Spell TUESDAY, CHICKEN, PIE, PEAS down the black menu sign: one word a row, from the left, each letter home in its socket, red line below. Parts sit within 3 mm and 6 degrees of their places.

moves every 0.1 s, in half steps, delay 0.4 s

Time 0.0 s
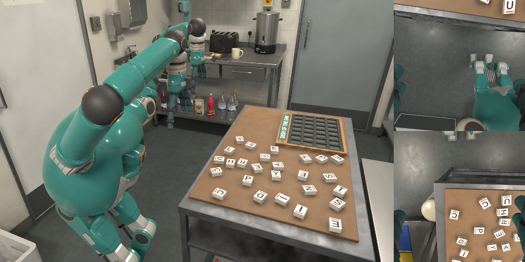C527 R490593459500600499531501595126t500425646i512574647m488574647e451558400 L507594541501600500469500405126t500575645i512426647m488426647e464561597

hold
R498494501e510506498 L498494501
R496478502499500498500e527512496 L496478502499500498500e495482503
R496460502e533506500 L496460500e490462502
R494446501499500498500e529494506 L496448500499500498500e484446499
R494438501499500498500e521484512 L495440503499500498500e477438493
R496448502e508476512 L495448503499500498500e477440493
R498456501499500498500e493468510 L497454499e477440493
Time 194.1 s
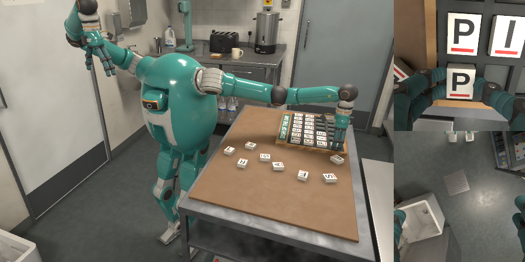C527 R408570524500600500578501437126t500425646i512574647m488574647e371547578 L655655513500600500534500594028t500524646i512479647m488479647e600617560

Lt500502500i500498500m500498500
L500498500t500503500i500496500m500496500
L500490500t500504500i500495500m500495500
L499482498500502500500t500507500i500491500m500491500
L498476492500508500500t500505500
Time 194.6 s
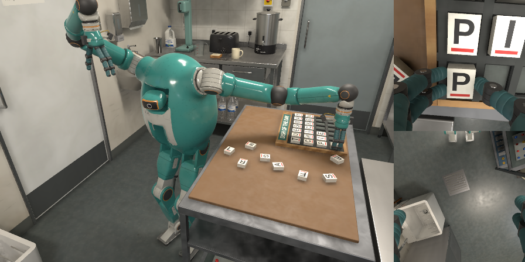C527 R408570524500600500578501437126t500425646i512574647m488574647e371547578 L655655513500600500534500594032t500526646i512478647m488478647e600617560

L495472485500516500500
L492474473500530500500
L489478461500542500500
L483488450500554500500
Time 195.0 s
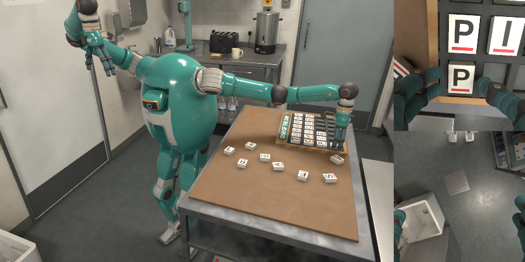C527 R408570524500600500578501437126t500425646i512574647m488574647e371547578 L655652513500600500537500593046t500532646i512470647m488470647e601615560

L481496440500562500500
L481510440499562498500
L484520446499556498500e497506466
L488520459500542500500
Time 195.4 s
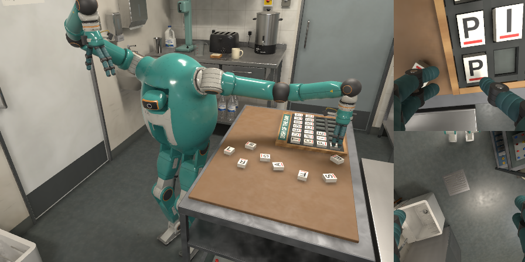C527 R408570524500600500578501437126t500425646i512574647m488574647e371547578 L653647505500600500562500578048t500533646i512468647m488468647e602611555

L492516473498528501500
L494508487498514501500
hold
L500500500
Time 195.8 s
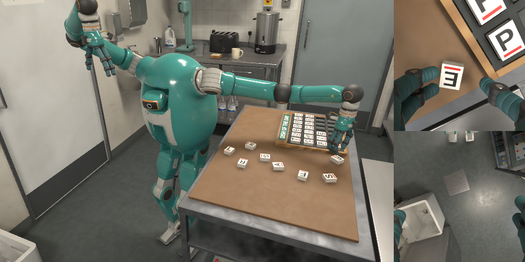C527 R408570524500600501578501437126t500425646i512574647m488574647e371547578 L649650493500600500588500547048t500533646i512468647m488468647e602610548

hold
L501504502t500495500i500505500m500505500
L501522502t500494500i500511500m500511500
L499538503t500494500i500506500m500506500
L498534501t500494500i500506500m500506500
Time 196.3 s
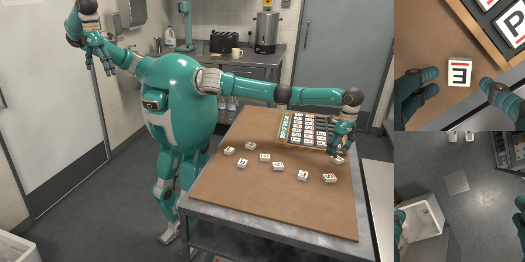C527 R408570524500600500578501437126t500425646i512574647m488574647e371547578 L649652492500600500591500542048t500533646i512468647m488468647e602611547

L500520500t500497499i500503499m500503499
Lt500490497i500508498m500508498
Lt500497499i500502499m500502499
Lt500494499i500504499m500504499
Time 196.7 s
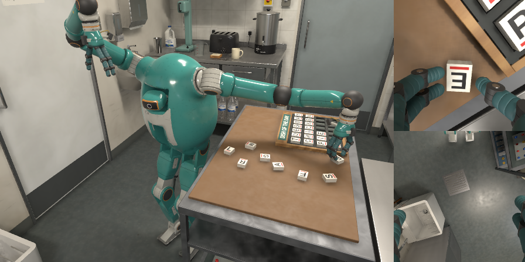C527 R408570524500600500578501437126t500425646i512574647m488574647e371547578 L649657492500600500591500542035t500527646i512475647m488475647e601614548

Lt500490497i500508498m500508498
Lt500488496i500509497m500509497
L500498500
L500490500t500490497i500508498m500508498
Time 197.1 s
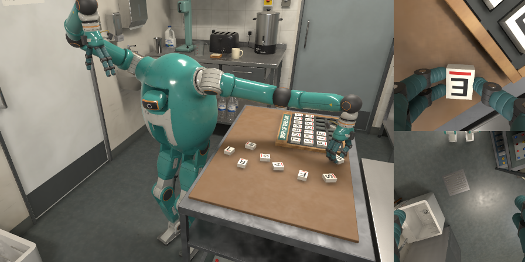C527 R408570524500600500578501437126t500425646i512574647m488574647e371547578 L649658492500600500591500542029t500524645i512478646m488478646e601614548

L500480500500502500500
L501472506500510500500t500491497
L503466512500520500500
L506464517500536500500i500507498m500507498
L508466523499550498500e506480517
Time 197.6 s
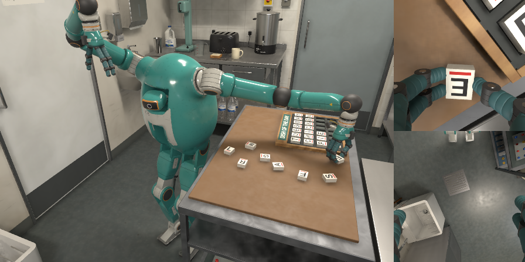C527 R408570524500600500578501437126t500425646i512574647m488574647e371547578 L649657492500600500591500542027t500523645i512478646m488478646e601613548

L511472533499566498500e505482524
L513476538499578498500t500492498e505480529
L515482542501586497500e504478531
L514488544500592500500e502482532
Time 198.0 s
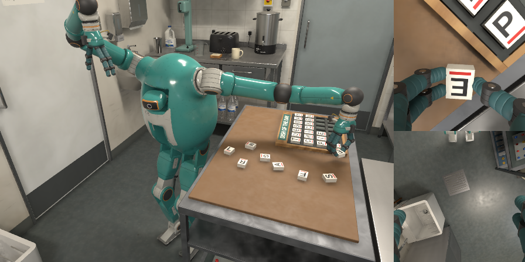C527 R408570524500600500578501437126t500425646i512574647m488574647e371547578 L650650495500600500597500523028t500523645i512478646m488478646e602608551

L515494546500594500500e500484533
L516498543499594498500i500506499m500506499e497486532
L514500544499594498500e497490532
L514502544499594498500t500492498
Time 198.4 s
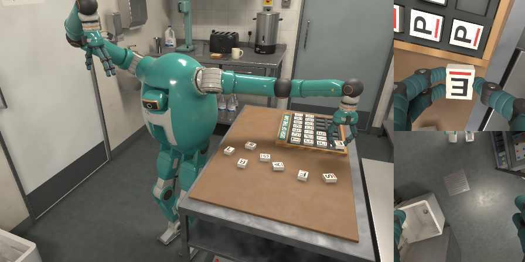C527 R408570524500600500578501437126t500425646i512574647m488574647e371547578 L652645503500600500594500465028t500523645i512478646m488478646e603604557

L516508543497592499500t500493498
L516512543499592498500t500494498i500505498m500505498
L512516541499584498500t500495499
L511516533500572500500i500504499m500504499e497506517
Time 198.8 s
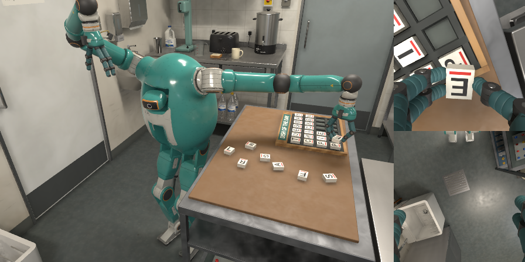C527 R408570524500600500578501437126t500425646i512574647m488574647e371547578 L655645513500600500549500413028t500523645i512478647m488478647e603602564

L509514524500554500500e498508510
L505512515500536500500t500493498
L502506508499518498500i500505499m500505499
Lt500494498
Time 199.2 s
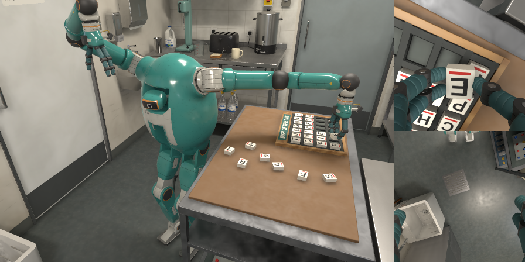C527 R408570524500600500578501437126t500425646i512574647m488574647e371547578 L659647522500600500488500401028t500524646i512478646m488478646e602601570

Lt500495499
Li500504499m500504499
L502502499t500496499
L503508501i500503499m500503499
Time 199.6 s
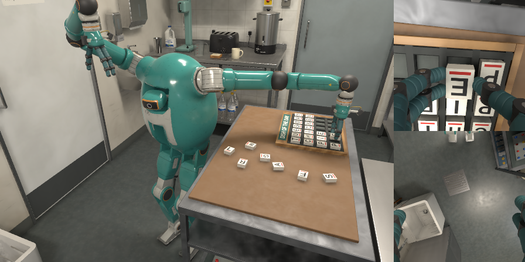C527 R408570524500600500578501437126t500425646i512574647m488574647e371547578 L659649525500600499465500406028t500523645i512478647m488478647e601602571

L503516501
L503518501t500496499
L502518499
L500514500
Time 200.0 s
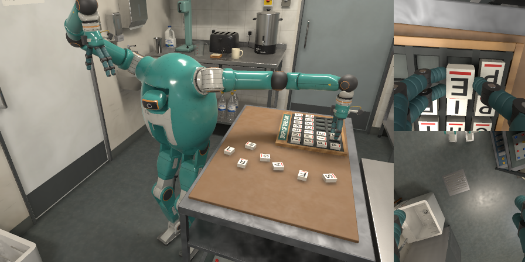C527 R408570524500600500578501437126t500425646i512574647m488574647e371547578 L660649525500600499466500406029t500524646i512478647m488478647e601602571

L500510500
L500506500
L499504498
hold
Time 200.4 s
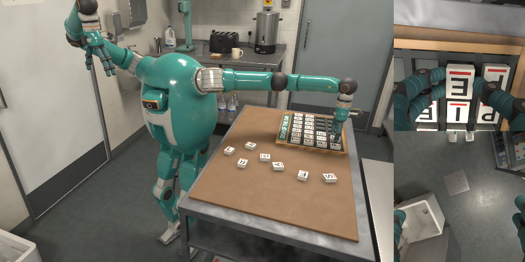C527 R408570524500600500578501437126t500425646i512574647m488574647e371547578 L660653525500600500466500406029t500524646i512478647m488478647e601604571

hold
L500500500500502500500t500497499i500502499m500502499
Lt500499500i500501500m500501500
Lt500501500i500499500m500499500
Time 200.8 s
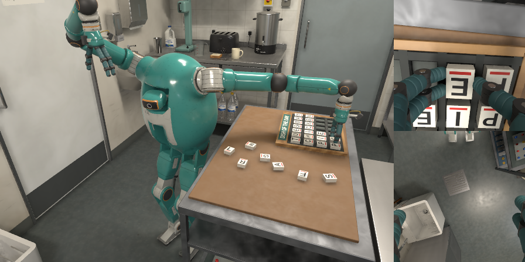C527 R408570524500600500578501437126t500425646i512574647m488574647e371547578 L660654525500600500466500406029t500524646i512478647m488478647e601604571

Lt500502500i500498500m500498500
L500496500t500504500i500497500m500497500
L500492500
L499486498
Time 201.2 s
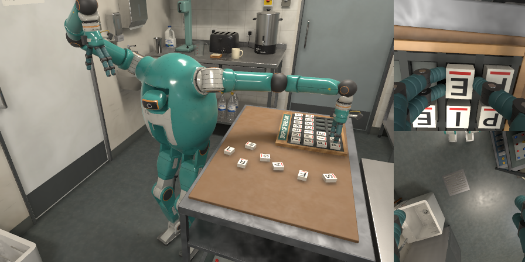C527 R408570524500600500578501437126t500425646i512574647m488574647e371547578 L660654525500600500465500406030t500524646i512477647m488477647e601604571

L499482498t500503500m500499500
L500486500t500501500
hold
hold
